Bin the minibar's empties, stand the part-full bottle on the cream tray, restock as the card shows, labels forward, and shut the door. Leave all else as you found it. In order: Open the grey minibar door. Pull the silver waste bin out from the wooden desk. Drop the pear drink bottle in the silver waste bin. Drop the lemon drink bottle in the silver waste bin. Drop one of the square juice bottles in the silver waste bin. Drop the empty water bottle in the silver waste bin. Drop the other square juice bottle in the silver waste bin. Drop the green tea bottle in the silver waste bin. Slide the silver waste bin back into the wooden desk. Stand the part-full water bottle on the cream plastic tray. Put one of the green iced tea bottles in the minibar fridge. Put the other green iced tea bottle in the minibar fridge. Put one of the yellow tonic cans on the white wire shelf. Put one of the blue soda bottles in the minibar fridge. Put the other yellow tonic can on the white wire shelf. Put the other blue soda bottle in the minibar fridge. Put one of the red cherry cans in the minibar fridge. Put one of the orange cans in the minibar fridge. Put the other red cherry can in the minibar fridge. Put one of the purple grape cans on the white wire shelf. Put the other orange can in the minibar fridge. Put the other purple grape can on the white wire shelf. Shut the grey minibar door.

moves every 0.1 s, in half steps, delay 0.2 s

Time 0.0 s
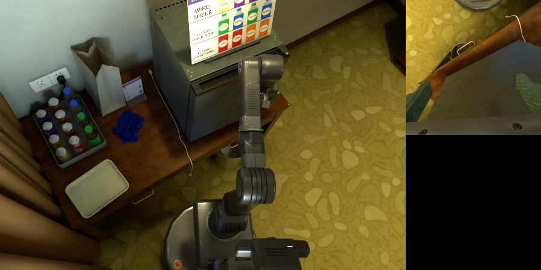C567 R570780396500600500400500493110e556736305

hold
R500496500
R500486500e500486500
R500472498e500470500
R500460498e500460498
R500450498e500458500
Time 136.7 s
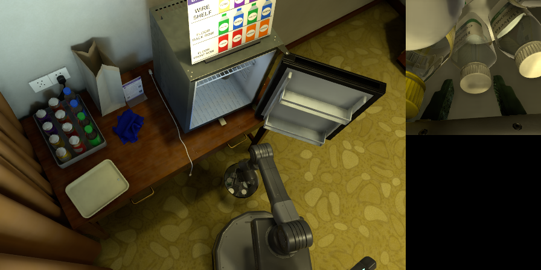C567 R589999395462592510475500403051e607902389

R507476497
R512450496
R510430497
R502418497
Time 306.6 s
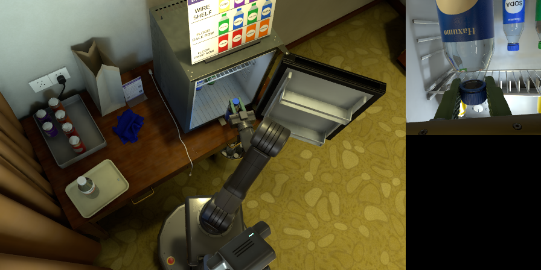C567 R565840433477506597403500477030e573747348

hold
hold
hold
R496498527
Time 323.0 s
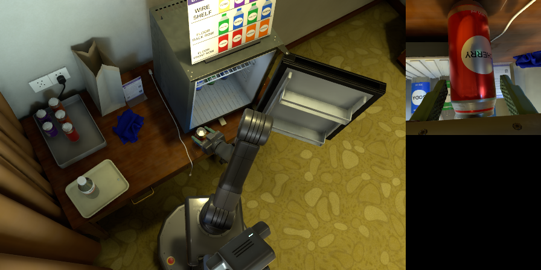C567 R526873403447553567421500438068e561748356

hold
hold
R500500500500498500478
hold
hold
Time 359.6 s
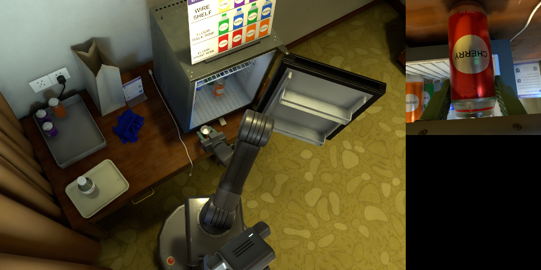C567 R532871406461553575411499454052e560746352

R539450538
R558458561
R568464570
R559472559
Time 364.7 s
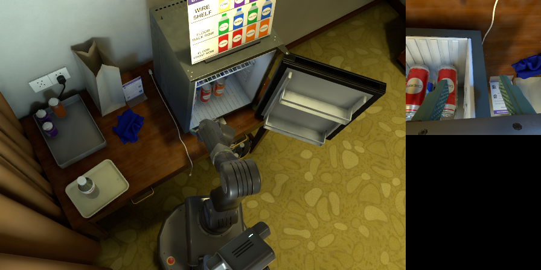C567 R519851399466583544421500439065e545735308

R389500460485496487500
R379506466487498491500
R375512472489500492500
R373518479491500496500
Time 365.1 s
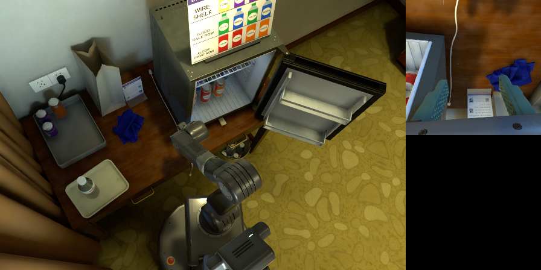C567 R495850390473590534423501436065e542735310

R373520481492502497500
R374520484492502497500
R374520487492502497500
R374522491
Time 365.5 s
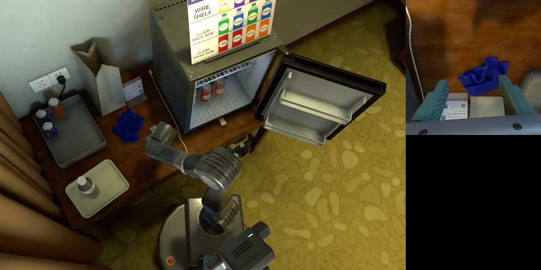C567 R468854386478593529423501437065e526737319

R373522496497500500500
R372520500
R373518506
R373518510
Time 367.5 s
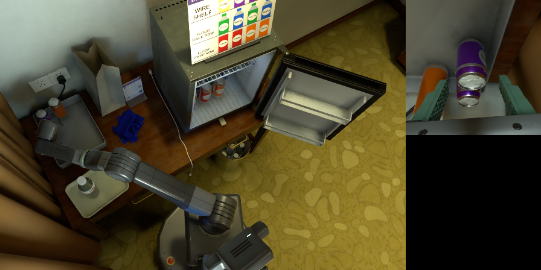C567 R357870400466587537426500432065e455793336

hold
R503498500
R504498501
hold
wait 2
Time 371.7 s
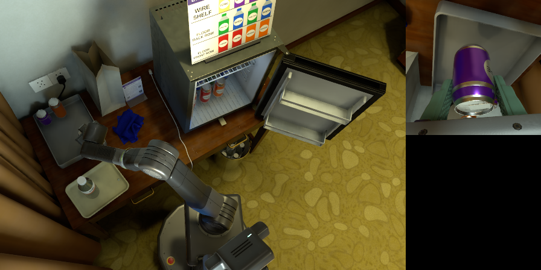C567 R407858388459586529443500418052e492751328

R632502486500470497500
R630504489500470497500
R627506494500470497500
R626508496500468497500
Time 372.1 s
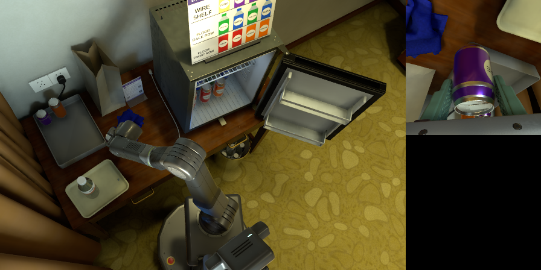C567 R436858385454587519462500408052e511742326

R628508495498466499500
R631508495498466499500
R633508496498466499500
R633510496500466497500
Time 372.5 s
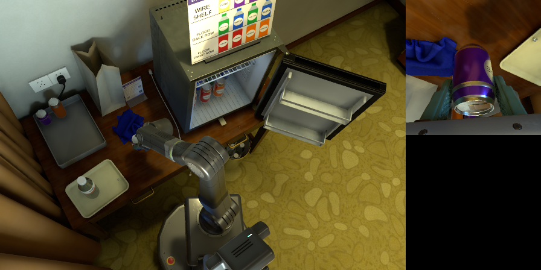C567 R464860384452587508485500401052e525738326

R634510497501466498500
R635510500500464500500
R633510506498460499500
R630516517498458499500
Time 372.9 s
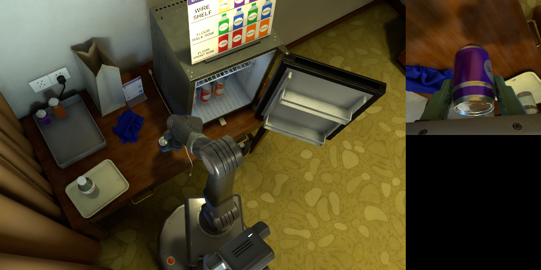C567 R493862383452587496510501401052e535737328

R627520529500454500500
R616526551500448500500
R599532571497446500500
R576542573497452500500
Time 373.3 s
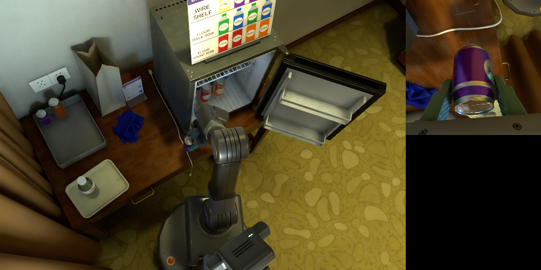C567 R519866388456587480543501410052e540741343

R554550563499462502500
R529556538500476500500
R513560516500490500500
R502546504
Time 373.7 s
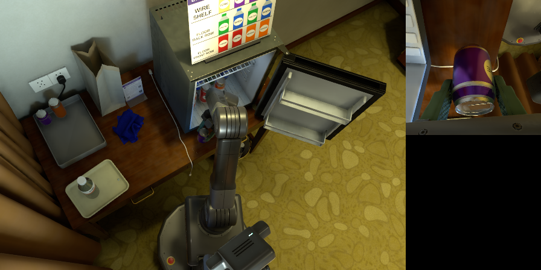C567 R532876401463587467566500425052e542752364

R500528500
R501512498
hold
hold
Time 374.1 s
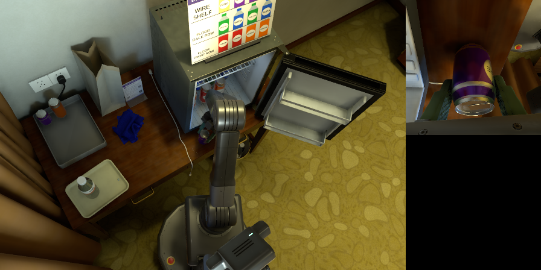C567 R532884402463587466567500426052e542756370

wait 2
R498498499
hold
R498498499
hold
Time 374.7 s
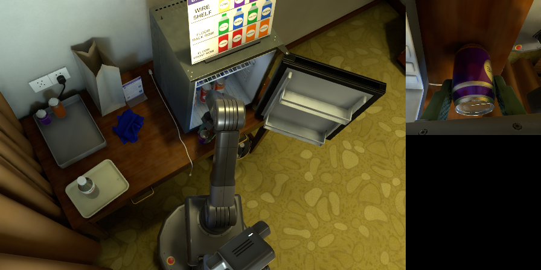C567 R532884402463587466567500426052e542756370

hold
R500500497500500500516
hold
hold
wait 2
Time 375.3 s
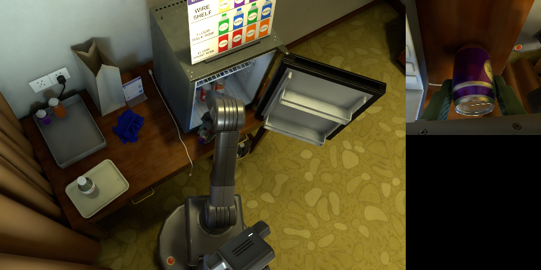C567 R532884402463587466567500426053e542756370

hold
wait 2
R498498499495512507500
R496498499491526513500
R496500499488538521500
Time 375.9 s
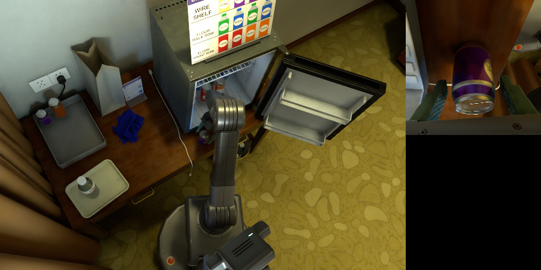C567 R532884402462586466567500425068e543756370

R496500499486548527500
R496500499485554531500
R494498501487556532500
R494496501491556533500
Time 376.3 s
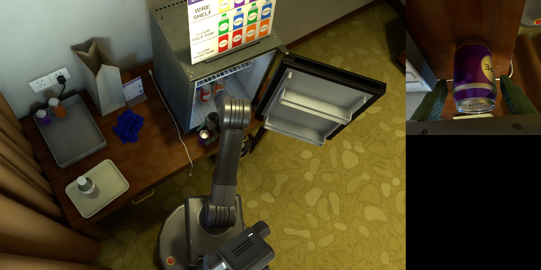C567 R531884402439575474540501408068e552759374

R495496504496558537500
R497496505501558537500
R498498506503556534500
R498496506507552532500
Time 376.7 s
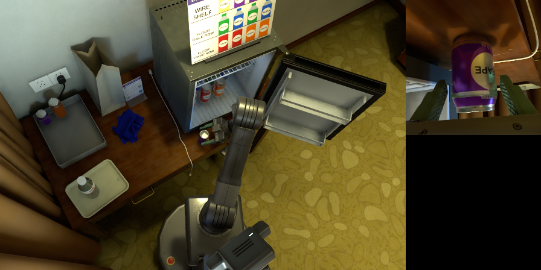C567 R530884403416555502498500400068e565763376

R501496506508548530500
R502496504508538523500
R500498503507526515500
hold
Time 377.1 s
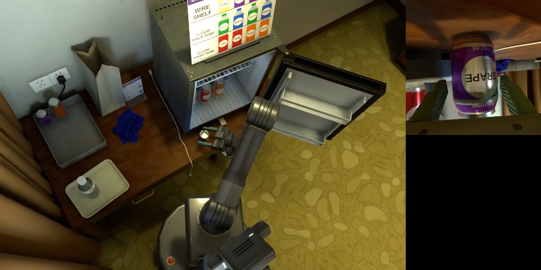C567 R530883404413534537461500408068e578770379

hold
R500498497500500500500
hold
hold
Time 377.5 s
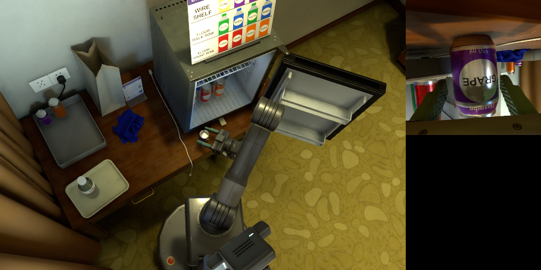C567 R530883405415529544454500411068e580771380

hold
R497500498
hold
hold
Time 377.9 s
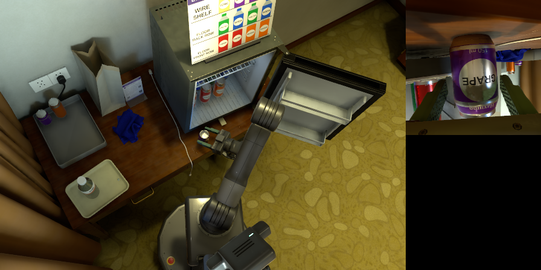C567 R530883405415529544454500411068e579771380

hold
R500498497500500500478
hold
hold
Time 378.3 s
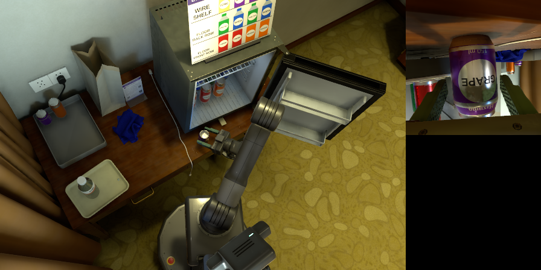C567 R530883404415529544454500411068e579771380

hold
hold
R498500499
hold
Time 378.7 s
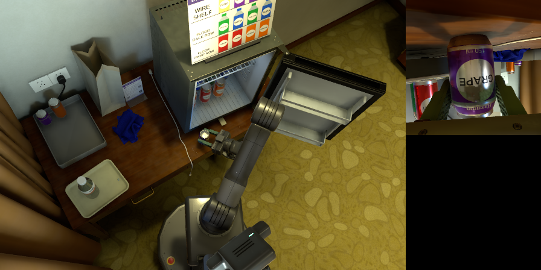C567 R530883404415529544454500411052e579771380

hold
R498472499
R498444499
R501426496
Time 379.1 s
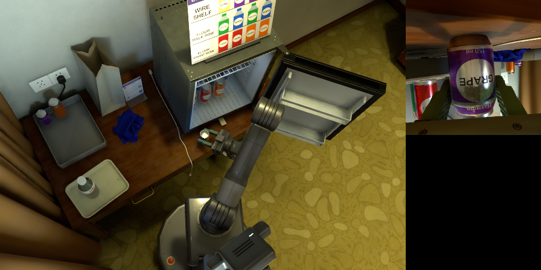C567 R530881405415529544453500411052e579769378

R511422495502502501500
R536414494502506501500
R561406490503510502500
R575398487502514504500
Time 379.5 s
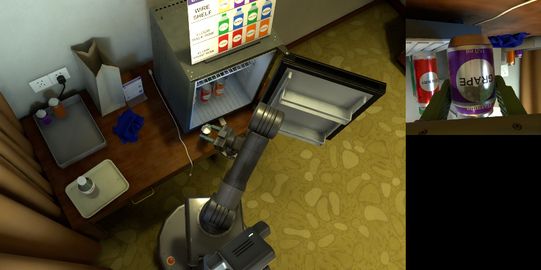C567 R533865404416529546452500412052e573754362

R577394491502516504500
R564386506503518502500
R548380526502520501500
R521378547500522500500
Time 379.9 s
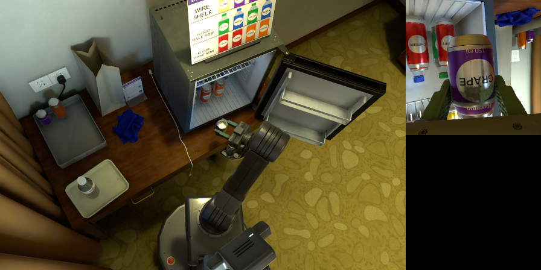C567 R549842403422527556442500419052e568741337

R499382563500524500500
R486390568498524499500
R483400566498522499500
R485422553498518499500
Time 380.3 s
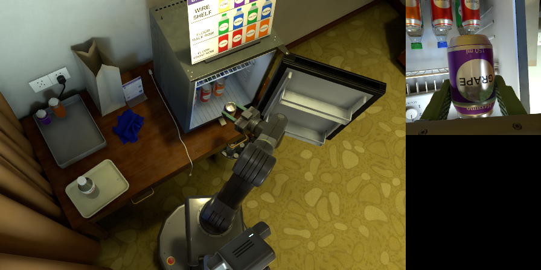C567 R551817415432528568429500430052e553735317

R489448536500512500500
R494474518
hold
hold
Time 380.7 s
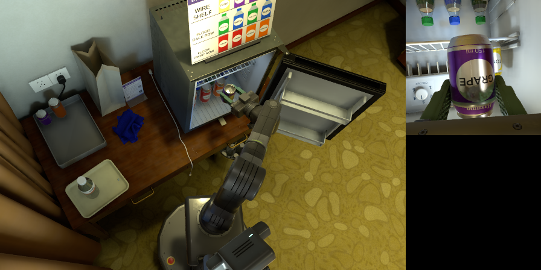C567 R549804423439529574423500436052e548735310

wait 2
R500500500
R500502500
hold
R500500500
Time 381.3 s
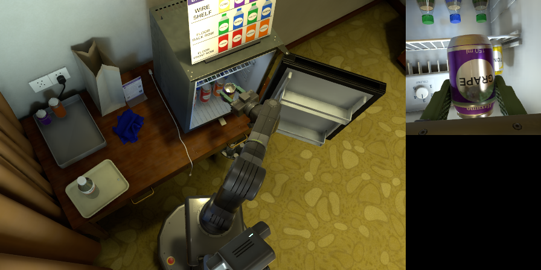C567 R549804424439529574423500436052e548735311

hold
hold
R489500522
R476500547
R466502572
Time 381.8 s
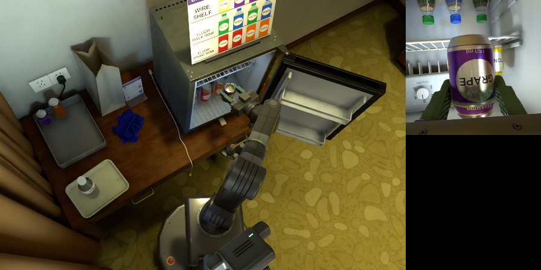C567 R548805425439529574423500436052e549735312

R461502583
R460502584
R459500579501502498500
R458498566
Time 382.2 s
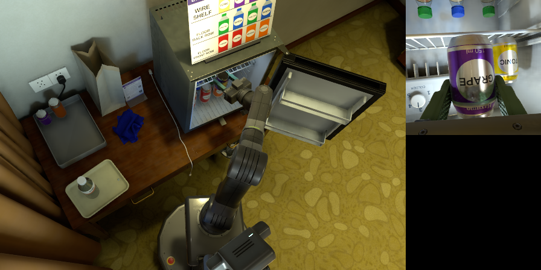C567 R540806443439529574423500436052e551736324

R460500553
R467502540
R474504530
R486506517
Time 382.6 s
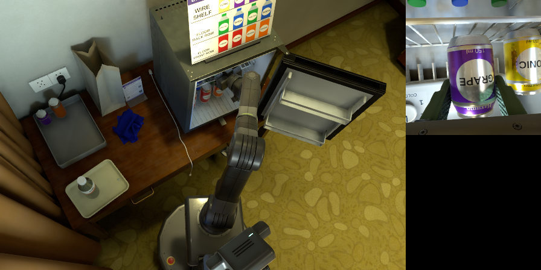C567 R532806455440529574423500437052e551738333

R495510504
R500506497
hold
hold
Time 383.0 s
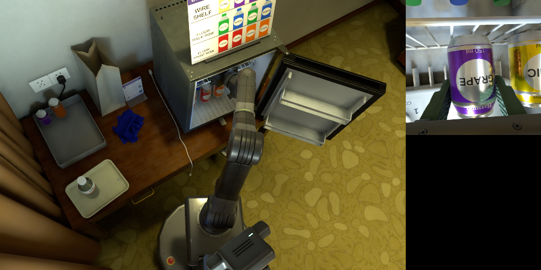C567 R530808458440529574422500437052e550739336

hold
hold
hold
R501496496
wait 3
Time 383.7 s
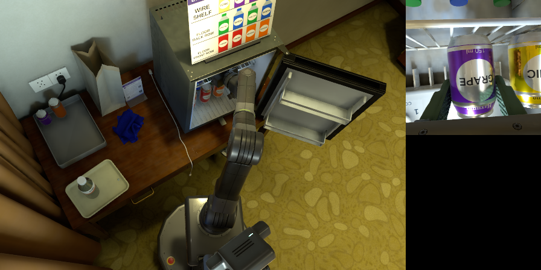C567 R530808457440529574422500437052e550739336

R498500499500500500513
hold
hold
hold
hold
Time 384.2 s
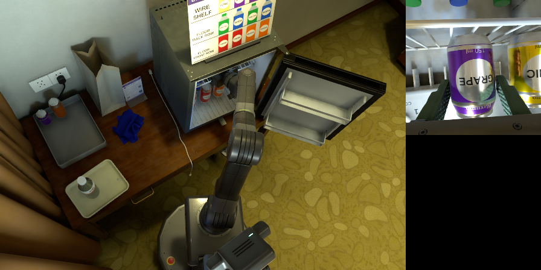C567 R530808458440529574422500437065e550739336

hold
R516498477
R534498455
R546496442
R553496439
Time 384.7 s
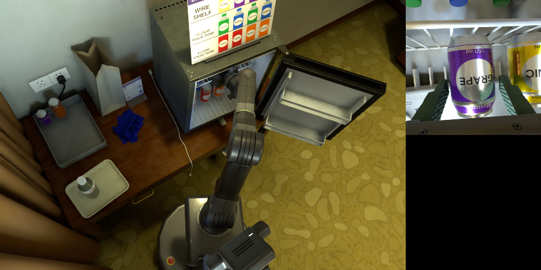C567 R532808455440529574422500437065e551738333

R563498439
R572500440
R577504440498498499500
R572508436495498497500
